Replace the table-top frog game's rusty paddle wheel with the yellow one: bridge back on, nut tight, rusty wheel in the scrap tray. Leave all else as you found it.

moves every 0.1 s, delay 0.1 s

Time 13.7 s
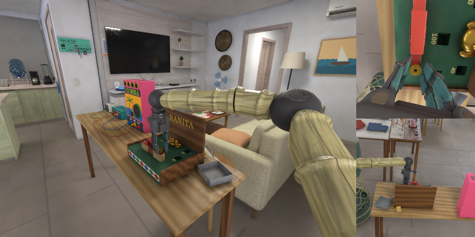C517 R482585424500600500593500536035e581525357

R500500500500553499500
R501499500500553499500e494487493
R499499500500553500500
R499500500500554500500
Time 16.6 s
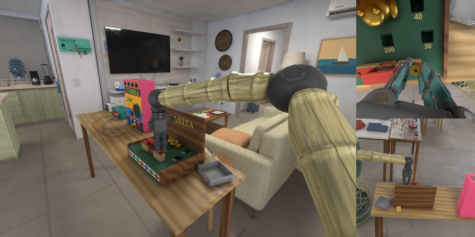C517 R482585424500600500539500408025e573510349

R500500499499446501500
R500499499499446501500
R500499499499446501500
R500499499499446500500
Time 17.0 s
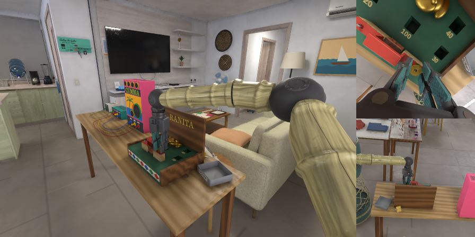C517 R482585424500600500593500464025e578518353

R500499499499446500500
R500499499499446500500
R500499499499446501500
R500499499499446501500
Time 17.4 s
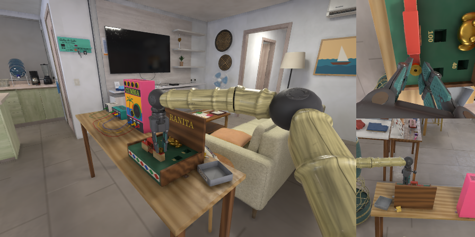C517 R482585424500600501591500542025e581524356

R500499499499446500500
R500499499499446500500
R500499499499446501500
R500499499499446501500
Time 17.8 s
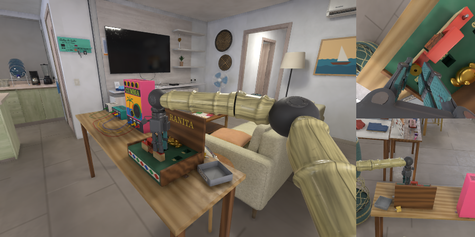C517 R482585424500600501532499595025e583530359

R500499499499446500500
R500499499499446500500e502516506
R500498499499446500500
R500498499499447500500
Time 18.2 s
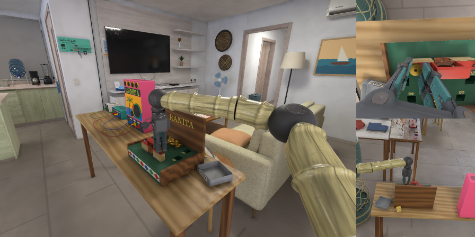C517 R482584424500600501454499589025e584536361

R500498499499447500500
R500498499499448500500
R500498499499449500500
R500498499499449500500
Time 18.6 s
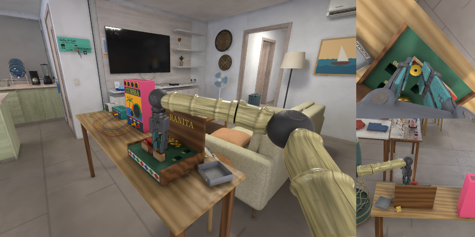C517 R482584424500600501405499530025e585541363

R500498499499449500500
R500498499499449500500
R500498499499448500500
R500498499499453500500e498510504
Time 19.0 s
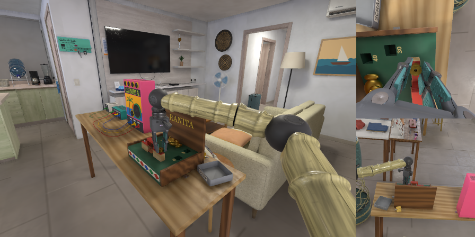C517 R482584424500600501410500456025e585545364

R500498499499472500500
R500498499500490500500
hold
hold
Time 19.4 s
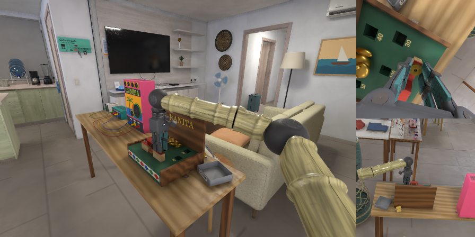C517 R482585424500600500438500422025e585548365

R500499499500500500500
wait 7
R500499500500502500510
R500498500500506500509
R500498500500516500500
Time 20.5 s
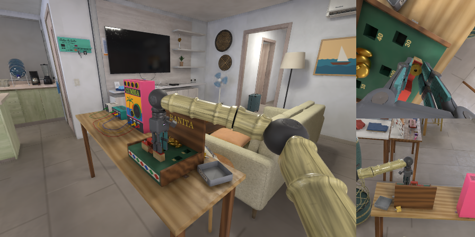C517 R482584424500600500436500423029e585548365

R500499500500528500500
R500500500500540499500e498478493
R500500499500549499500
R499499499500552500500
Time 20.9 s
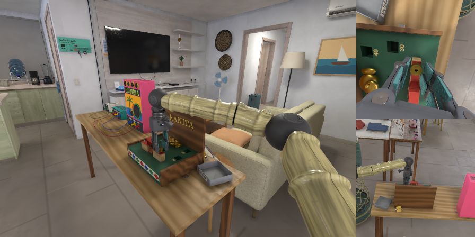C517 R482584424500600500408500460034e584543363

R499500500500553500500
R500501501500554500500
R500499499500553500500
R500499499500552500500
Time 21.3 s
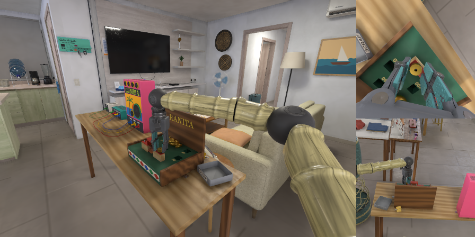C517 R482584424500600500407500537034e584537362

R500501500500553499500
R499500500500554499500
R499499499501553500500
R501499500501553500500
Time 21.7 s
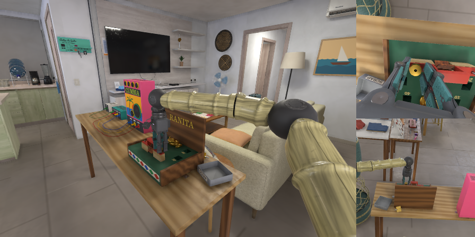C517 R482584424500600500461500592034e583532360

R501500500500553500500
R499500500500553499500
R499500500500553499500
R499499499500553500500
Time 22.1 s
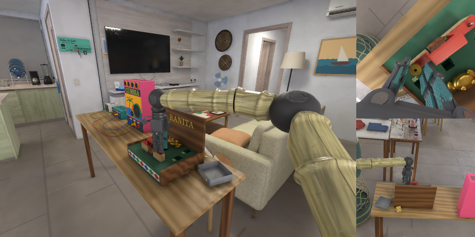C517 R482585424500600500538500592034e581526357

R500499500501553500500
R500500500501553500500
R500500499500555500500
R500500499500554500500
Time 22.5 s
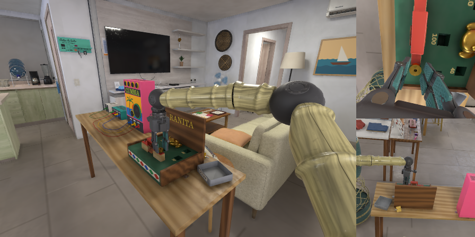C517 R482585424500600500593500537034e579519354

R500499500500551499500
R499499500500549499500e492488494
R499500500500549500500
R500501500500553500500
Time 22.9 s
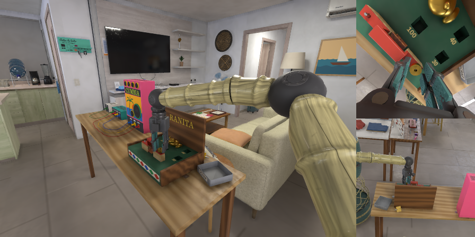C517 R482585424500600500593500463034e575513351

R500499499500555499500
R499499499501555499500
R499499500501555499500
R500500500500556500500
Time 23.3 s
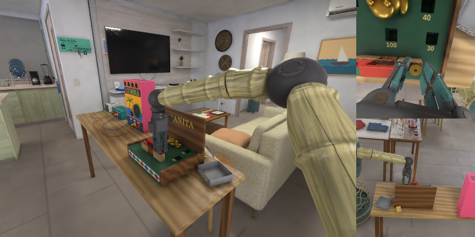C517 R482585424500600500537500407034e570506347

R500500500500556500500
R500500500500555499500
R500499499500537499500
R500499499501515500500
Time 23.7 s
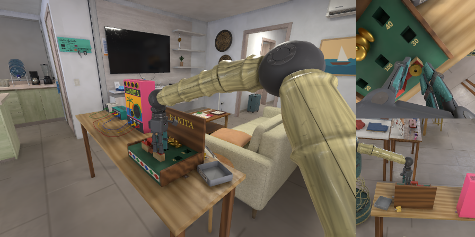C517 R482585424500600500459500409034e562498341

R501500500
hold
R499500500500500500484
hold
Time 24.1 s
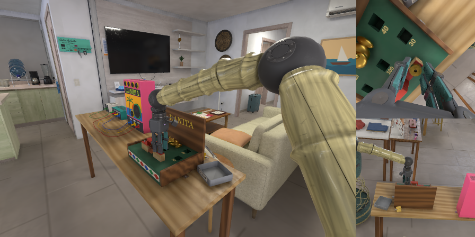C517 R482585424500600500454500411034e561497340

hold
hold
R500500500500498500500
R500500500499481500493
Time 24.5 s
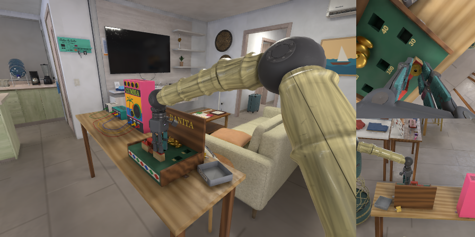C517 R482585424500600500454500411024e561497340

R500500500499460500504
R500500500500449500500
R500500500499446500500
R500499500499445501500
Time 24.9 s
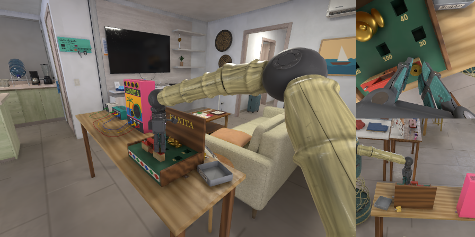C517 R482585424500600500510500401024e566501344

R500499500499445501500
R500499500499446501500
R500499500499445501500
R500499500500445501500
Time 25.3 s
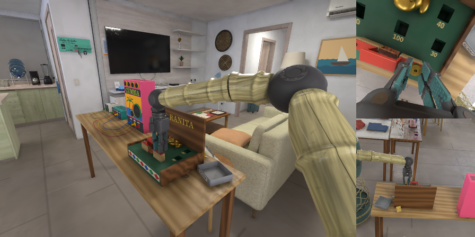C517 R482585424500600500579500439024e573509349

R500499500499446501500
R500499500499446500500
R500499500500446501500
R500499500500446501500
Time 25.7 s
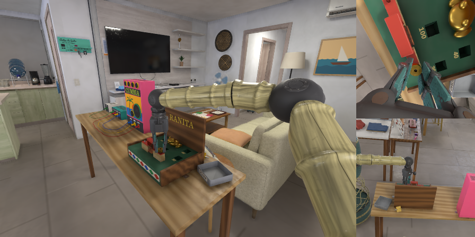C517 R482585424500600500599500516024e578517353

R500499500500446501500
R500499500499446501500
R500499500499446501500
R500499500499446501500
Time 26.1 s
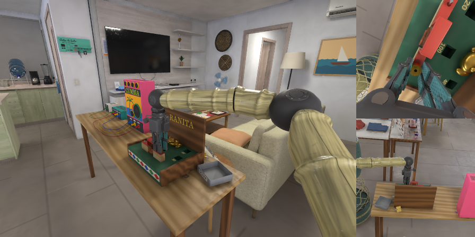C517 R482585424500600500557499582024e581524356

R500499500499446501500
R500498500499445501500
R500498500499445500500
R500498500499446500500
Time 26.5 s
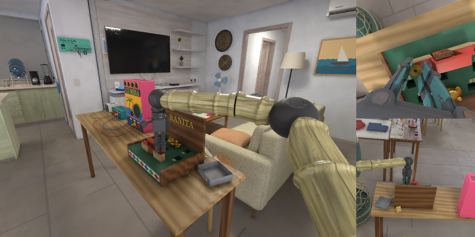C517 R482585424500600501480499598024e583530359

R500498500499447500500
R500498500499448500500
R500498500499449500500
R500498500499448500500
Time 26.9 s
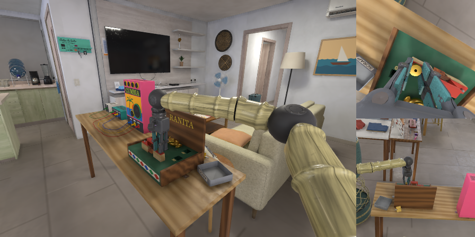C517 R482585424500600501417500555024e584536361

R500498500499448500500
R500498500499448500500
R500498500500448500500
R500498500500448500500
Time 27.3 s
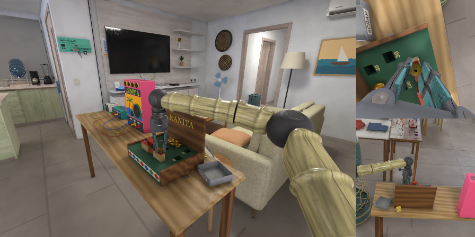C517 R482585424500600500402500481024e584540363

R500498500500448500500
R500498500500457500500
R500498500500476500500
hold
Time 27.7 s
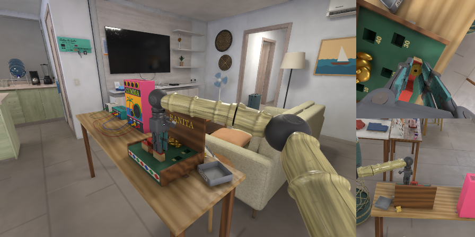C517 R482585424500600500435500424024e585544364

hold
R500500500500500500500
hold
hold
hold
R500500500500500500500
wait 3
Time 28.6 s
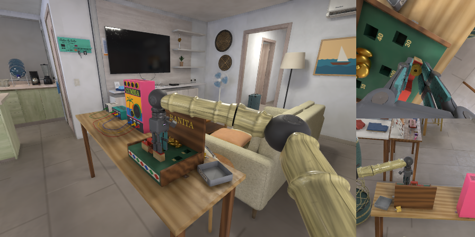C517 R482585424500600500437500422024e585544364

hold
R500499500500502500510
R500498500500506500500
R500498500500517500500
R499499499500529500500
R499500499500540500500
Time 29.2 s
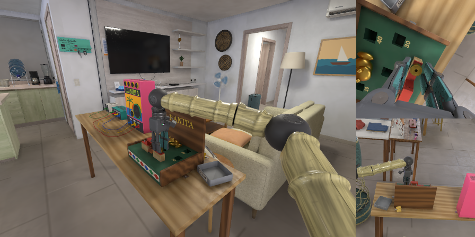C517 R482584424500600500429500430034e584543364

R499500499500548500500
R500500499500552500500
R500499500500552500500
R500500500500552499500
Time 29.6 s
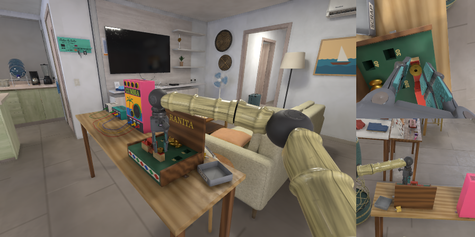C517 R482584424500600500401500490034e584540362

R499500500500552499500
R499499500500553500500
R500499500500553500500
R501499500500552500500
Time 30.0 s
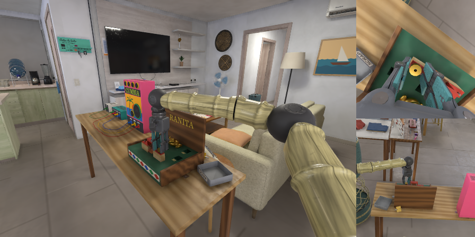C517 R482584424500600500422500563034e583535361

R499500499501552500500
R500500499501552499500
R500499500500553499500
R500500500500553500500
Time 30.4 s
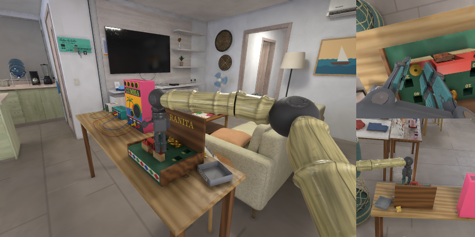C517 R482584424500600500488500599034e582529358

R499500500500552500500
R500500499500552500500
R500499500501553499500
R500499500501552499500
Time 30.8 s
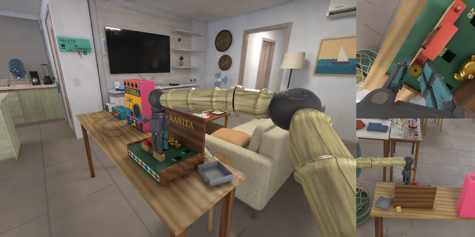C517 R482585424500600500562500578034e580523356

R499499500500552500500
R499500499500552500500
R500500499500553500500
R500500500501553500500
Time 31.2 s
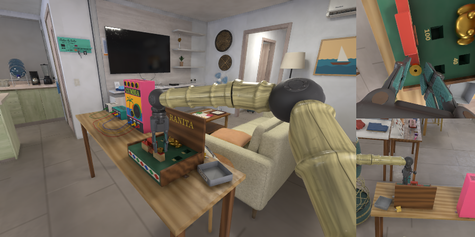C517 R482585424500600500599500512034e577516352

R500499500501553499500
R500500500500553499500
R499499499500552500500
R500500500500552500500
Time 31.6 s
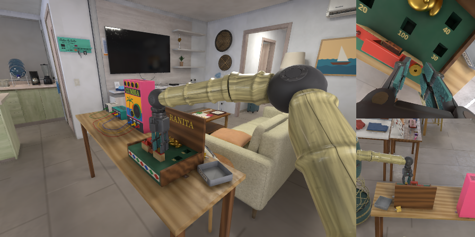C517 R482585424500600500578500438034e572509349

R500499500500552499500
R499499500500552499500
R499500499501553500500
R500500499501553500500
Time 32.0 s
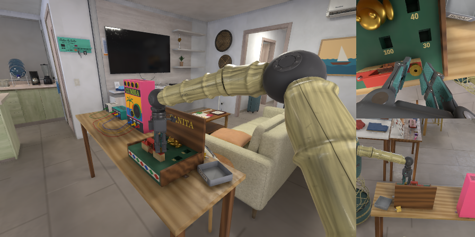C517 R482585424500600499513499401034e566502344

R500499500500548499500
R500499500500531499500
hold
hold
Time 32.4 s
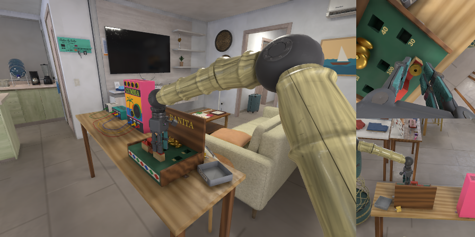C517 R482585424500600500449500414034e559495339

R500500500
hold
hold
R500500500500500500484
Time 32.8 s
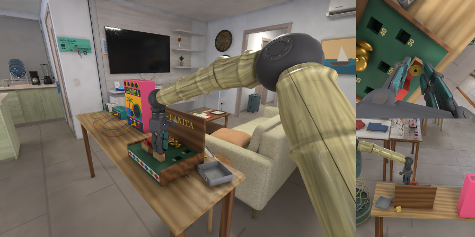C517 R482585424500600500448500414034e559495339

hold
hold
hold
R500499500500488500500
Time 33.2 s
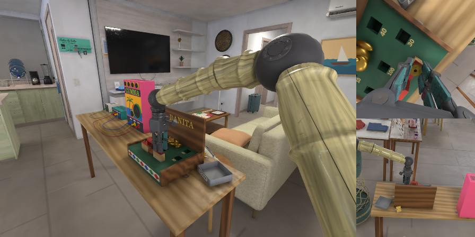C517 R482585424500600500448500414024e559495339

R500499500500466501493
R500499500500450501504
R500499500499446501500
R500499500499445501500
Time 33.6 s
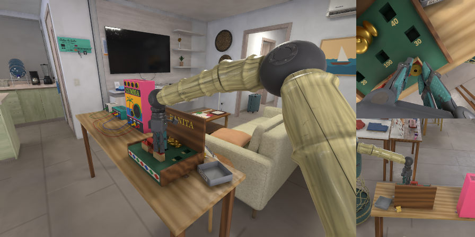C517 R482585424500600500489500401024e564499342

R500499500499445501500
R500499500499446501500
R500499500499445500500
R500498500499445500500
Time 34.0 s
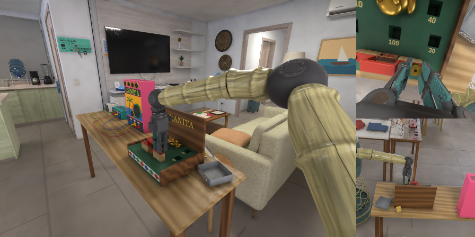C517 R482585424500600501564500424024e572507347

R500498500499445501500
R500498500499446501500
R500498500499445500500
R500498500499444500500
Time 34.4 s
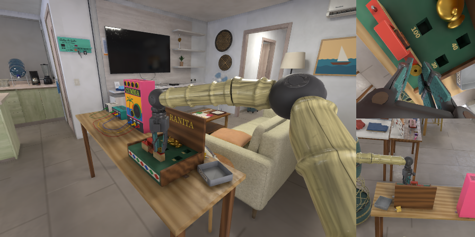C517 R482585424500600500600500494024e577515352

R500498500499445501500
R500498500500446501500
R500498500500445501500
R500498500499446501500
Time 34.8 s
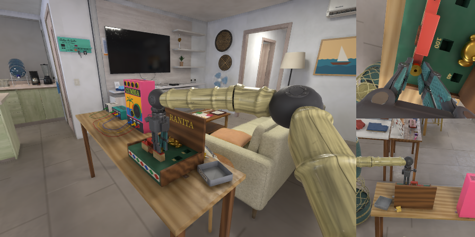C517 R482585424500600500572500569024e580523356

R500497500499447501500
R500497500499447501500
R500497500499448500500
R500497500499448500500
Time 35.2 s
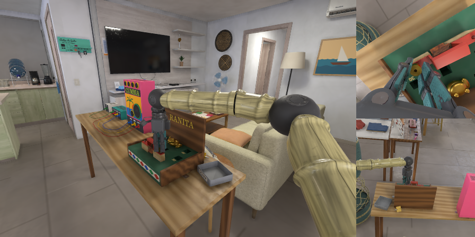C517 R482584424500600500500500600024e582529358

R500497500499448500500
R500497500499448500500
R500497500499448500500
R500497500499447500500
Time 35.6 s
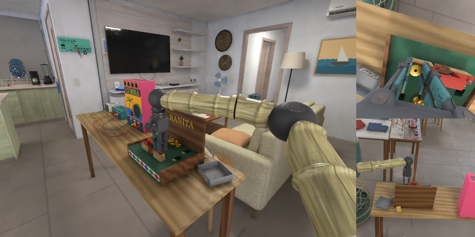C517 R482584424500600500430500572024e584534360

R500496500499448500500
R500496500500448500500
R500496500500447500500
R500496500500447500500
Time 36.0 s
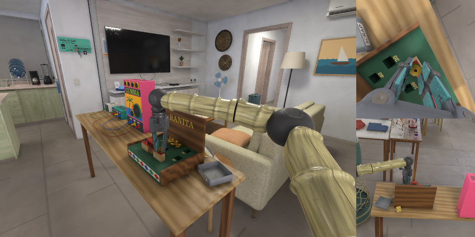C517 R482584424500600500400500502024e584539362

R500496500500448501500
R500496500500449501500
R500496500500465500500
R500496500500485500500
